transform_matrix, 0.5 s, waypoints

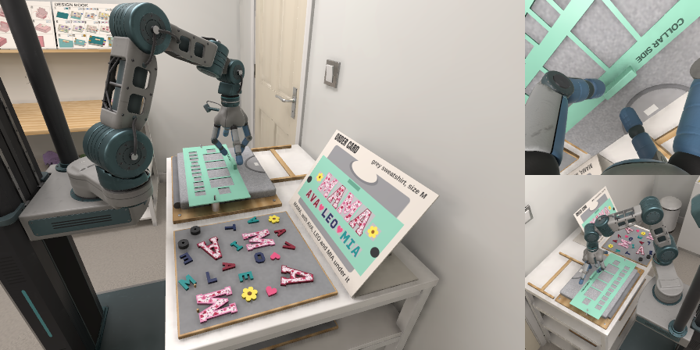R 461 87 117, 0 0 -100, 100 1 0, 32, tips 0 -25 157, 124 0 138, 0 26 158, -124 0 138. Base. Camera 307 -775 507, 26 83 -49, 96 -28 2
matrix: -0.007 1.000 -0.002 0.461 1.000 0.007 0.001 0.087 0.001 -0.002 -1.000 0.117; gripper: 0.032; thumb: 0.000 -0.025 0.157; index: 0.124 0.000 0.138; middle: 0.000 0.026 0.158; ring: -0.124 0.000 0.138
base: 0.000 0.000 0.000

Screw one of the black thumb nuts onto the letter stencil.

matrix: -0.006 1.000 -0.004 0.442 1.000 0.006 0.000 0.067 0.000 -0.004 -1.000 0.135; gripper: 0.031; middle: 0.000 0.025 0.157
